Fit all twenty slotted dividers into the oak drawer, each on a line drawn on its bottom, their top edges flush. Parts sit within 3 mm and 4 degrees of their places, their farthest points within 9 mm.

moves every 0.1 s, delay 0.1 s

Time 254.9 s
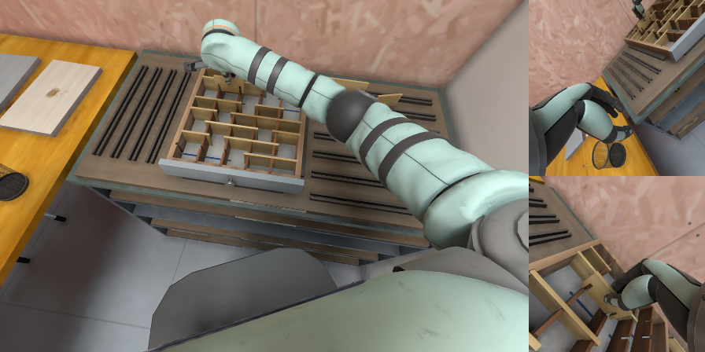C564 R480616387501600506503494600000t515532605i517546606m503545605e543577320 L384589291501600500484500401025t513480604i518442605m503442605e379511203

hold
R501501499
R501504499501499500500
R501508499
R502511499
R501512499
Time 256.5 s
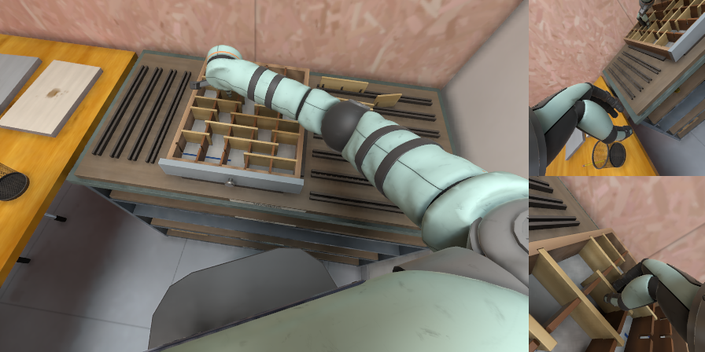C563 R480628387501600507502493600000t515533605i517546606m503545605e541581318 L384589291501600500484500401025t513480604i518442605m503442605e378511204

hold
R501501499t501514495i499491497m501496498
R501500499t500505498i500497499m500499499
R501499499t500499500i500501500m500501500
R501497499t500499500i500501500e500496502
R501490499t500498500i500502500m500502500
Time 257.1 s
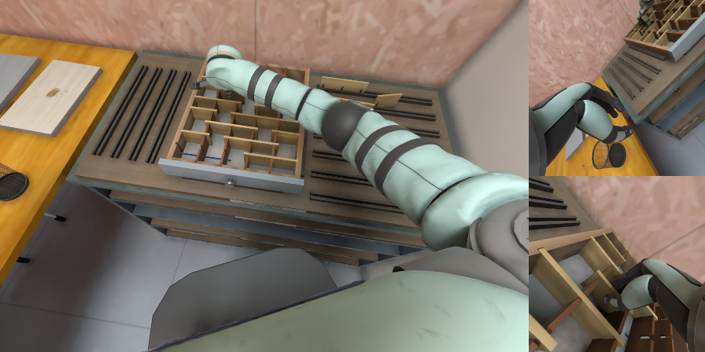C564 R480629387501600507502493600003t515531605i517548607m503546605e541581317 L384589291501600500484500401025t513480604i518442605m503442605e379511203

R502481499t500498500i500502500m500502500
R506471500t500495500i500506499m500506500
R514465501t499490500i500511499m500511501
R531469505499501500500t498492500i500509499
R549476508499502500500i500505499e538496506
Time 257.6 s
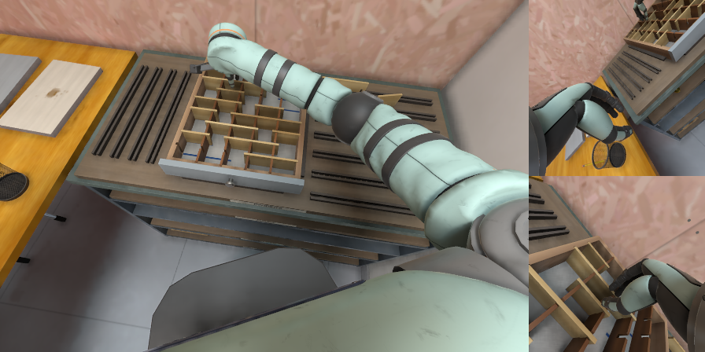C564 R487615388501600506502494600022t514522605i517557606m503556605e550578321 L384589291501600500484500401025t513480604i518442605m503442605e379511203

R560484510499503500500m501502500e545497503
R564491511498503501500e546498499
R565496512498503500500e544498496
R565498512498503500500
R565499511
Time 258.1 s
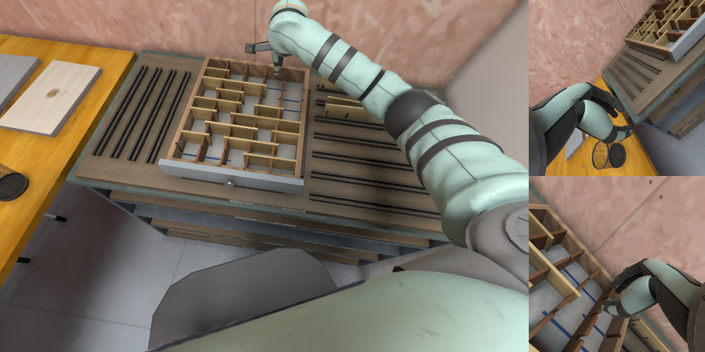C564 R517610394500600504507496600025t513521605i517558605m504558605e570577320 L384589291501600500484500401025t513480604i518442605m503442605e378511203

R565499511499502500500t499500500
R565500511499503500500
R564502511498503500500
R561506511499503500500
R556511510499503500500
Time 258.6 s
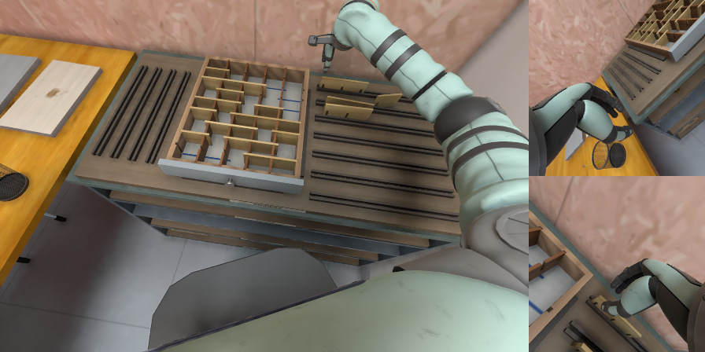C564 R552611400500600501512499599025t513521605i517558605m504558605e590574315 L384589291501600500484500401025t513480604i518442605m503442605e378511203

R543517507
R528520504
R515518502
R505512500
hold
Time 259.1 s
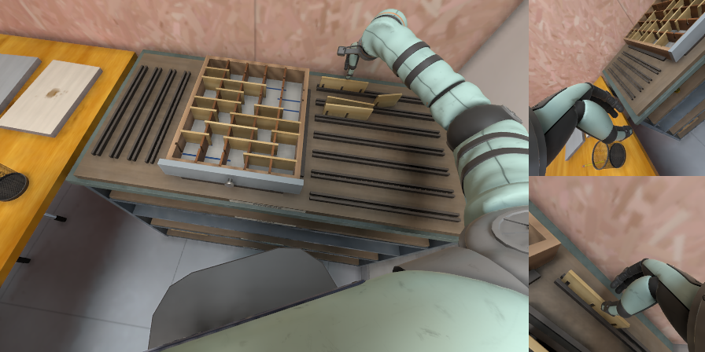C564 R569621404500600500514500599025t513521605i517558605m504558605e595575311 L384589291500600500484500401025t513480604i518442605m503442605e378511203

R500500498
R500499499500501500500
R500499499
hold
hold
hold
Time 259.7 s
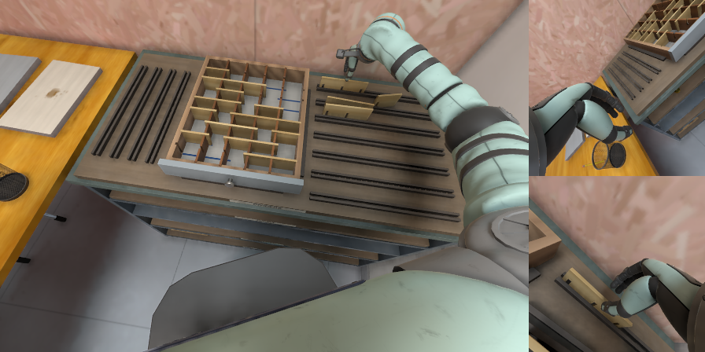C564 R569622404500600500514500599025t513521605i517558605m504558605e595576311 L384589291500600500484500401025t513480604i518442605m503442605e378511203

R500498499
R499498499
hold
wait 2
R501504499t500506500i500496501m500495500
R502509499
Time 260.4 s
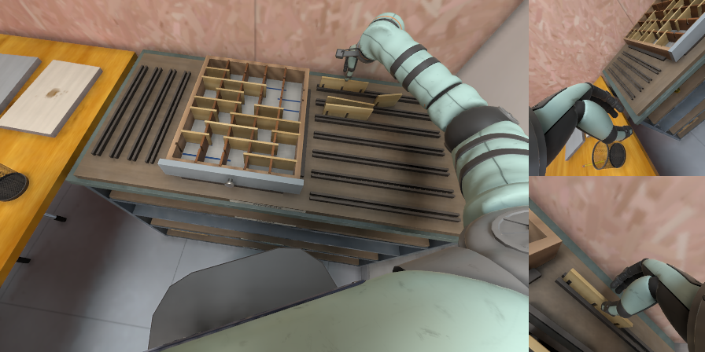C564 R569623404500600500514500599023t513522605i517558605m504557606e594576311 L384589291500600500484500401025t513480604i518442605m503442605e378511203

R502511499t500506500i500495500m500494500
R501512499t500506500i500493500m500494500
R501509499t500506500i500493500m500494500
R500506499t500506500i500494500m500494500
Rt500506499i500493499m500494499
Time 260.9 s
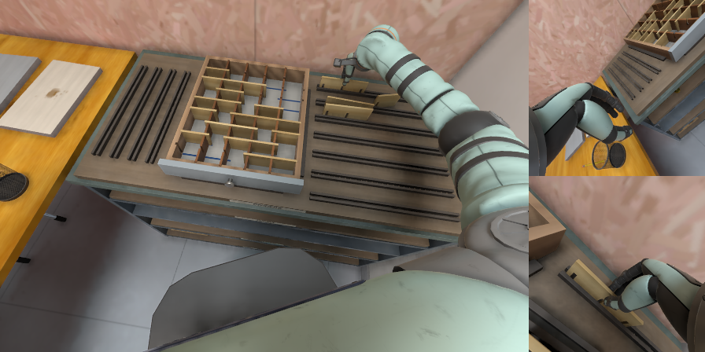C564 R570629404500600500514500599006t513530605i517549606m504549606e593578311 L384589291500600500484500401025t513480604i518442605m503442605e378511203

R500500499t500502499i500494499m500498499
Rt501509497i500495498m500498498
Rt502516494i500492496m500496498
R501499499t502521491i499489494m500494497
Ri499488495
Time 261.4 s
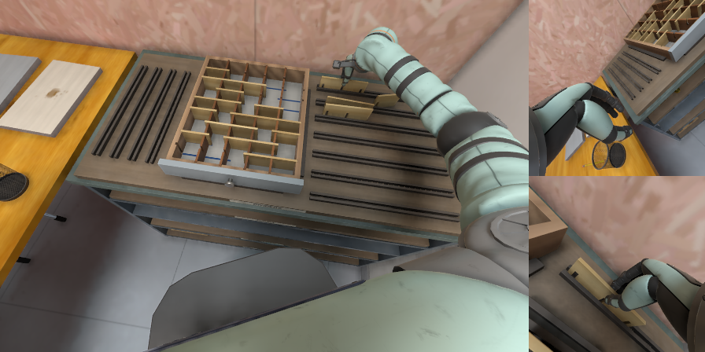C564 R569630404500600500514500599001t513533604i518546605m503547605e593578311 L384589291500600500484500401025t513480604i518442605m503442605e378511203

Rt502519492
hold
Rt503518493
Ri499489496
hold
Rt503518492
R500499499
Ri499489495
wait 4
R500494499500499500500
